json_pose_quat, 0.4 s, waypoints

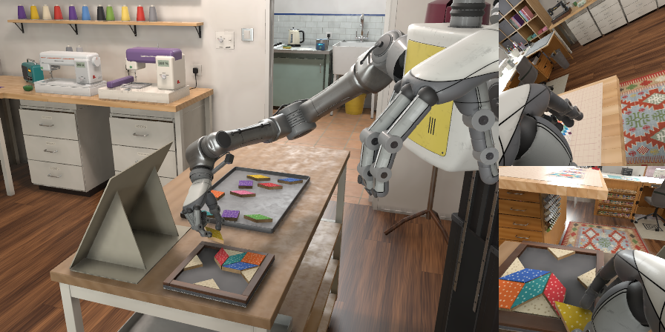R 579 -167 52, -37 30 -88, 64 77 0, 15, tips 16 28 122, 18 72 124, 7 47 73, -11 45 65. L 405 541 481, 0 0 -100, -100 0 0, 104, tips 9 10 133, 25 -112 135, 7 -113 135, -11 -113 131. Base. Camera 645 952 651, -13 -93 -35, -99 14 0
{"right": {"position": [0.579, -0.167, 0.052], "rotation": [0.231, -0.328, -0.912, -0.081], "gripper": 0.015, "thumb": [0.016, 0.028, 0.122], "index": [0.018, 0.072, 0.124], "middle": [0.007, 0.047, 0.073], "ring": [-0.011, 0.045, 0.065]}, "left": {"position": [0.405, 0.541, 0.481], "rotation": [0.001, 0.707, -0.707, -0.001], "gripper": 0.104, "thumb": [0.009, 0.010, 0.133], "index": [0.025, -0.112, 0.135], "middle": [0.007, -0.113, 0.135], "ring": [-0.011, -0.113, 0.131]}, "base": [0.000, 0.000, 0.000]}

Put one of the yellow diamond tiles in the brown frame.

{"right": {"position": [0.596, -0.093, 0.048], "rotation": [0.232, -0.257, -0.936, -0.064], "gripper": 0.000, "thumb": [0.016, 0.034, 0.121], "index": [0.019, 0.066, 0.122], "middle": [0.007, 0.048, 0.070], "ring": [-0.011, 0.045, 0.063]}, "left": {"position": [0.405, 0.542, 0.481]}}
